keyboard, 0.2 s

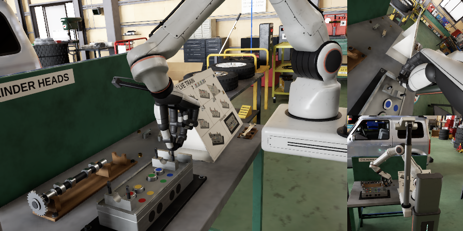R -22 346 852, 0 100 0, 48 0 88, 12, tips 22 49 176, 34 82 178, 9 82 178, -14 60 80, -31 60 73. Base. Camera 476, -2 29 96, 100 6 0

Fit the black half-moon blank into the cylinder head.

> a2 f8 w1 x12
